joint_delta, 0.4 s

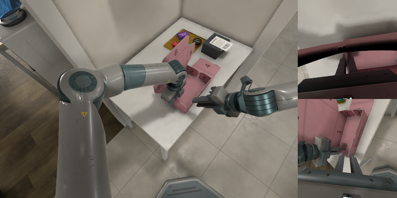R joints 92 44 -110 131 -137 53 -35, 568 -83 923, 48 41 -78, -48 -62 -62, 21. L joints 96 10 -120 84 -80 62 -69, 634 12 826, 0 0 -100, 66 -75 0, 9. Torso joints 697. Base. Camera 288 115 1539, 48 2 -88, -14 -99 -10

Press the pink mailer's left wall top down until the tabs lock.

R348506572469325428631494 L500499497501499495502499 B500500500
